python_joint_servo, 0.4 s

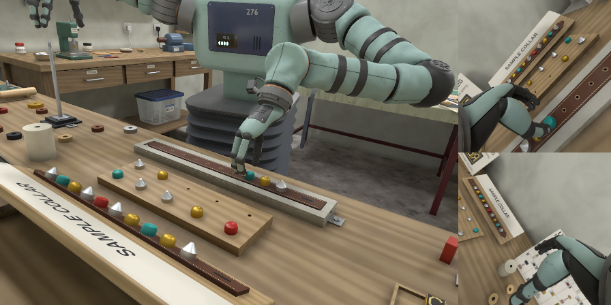R joints 90 98 -60 131 -123 87 -145, 441 -276 276, 0 0 -100, 100 0 0, 81, tips 13 -10 103, 18 89 104, 3 90 105. L joints 48 56 -49 124 64 -90 83, 468 154 54, 0 0 -100, -97 26 0, 37, tips 13 -14 105, 20 -64 105, 5 -64 106. Torso joints 228. Camera 981 290 299, -87 -30 -39, -34 94 6
right.servo_j([1.568, 1.711, -1.050, 2.288, -2.150, 1.519, -2.537])
right.gripper.move(0.081)
right.move_thumb(0.013, -0.010, 0.103)
right.move_index(0.018, 0.089, 0.104)
right.move_middle(0.003, 0.090, 0.105)
left.servo_j([0.845, 0.985, -0.847, 2.172, 1.112, -1.577, 1.453])
left.gripper.move(0.037)
left.move_thumb(0.013, -0.014, 0.105)
left.move_index(0.020, -0.064, 0.105)
left.move_middle(0.005, -0.064, 0.106)
torso.move(0.228)

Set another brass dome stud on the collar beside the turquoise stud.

left.servo_j([0.992, 0.830, -0.858, 1.848, 1.143, -1.504, 1.283])
left.gripper.move(0.038)
left.move_thumb(0.013, -0.013, 0.105)
left.move_middle(0.005, -0.065, 0.106)
